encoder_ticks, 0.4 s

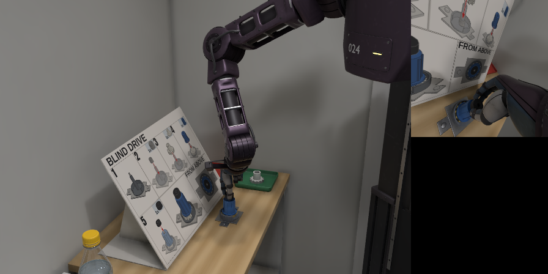R joints 54 51 -129 99 -138 75 7, 245 -348 75, -1 -1 -100, -26 -97 1, 18, tips 12 25 104, 20 53 105, 5 57 106, -8 36 47, -18 35 43. Torso joints 903. Base. Camera 728 666 674, -36 -86 -36, -92 39 -2
2661,2626,584,3172,474,2896,2125,18,12,25,104,20,53,105,5,57,106,-8,36,47,-18,35,43,903,0,0,2048

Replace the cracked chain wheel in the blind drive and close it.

2667,2630,496,3228,256,2906,2046,3,10,42,98,19,48,103,5,49,102,-8,36,47,-18,35,43,903,0,0,2048
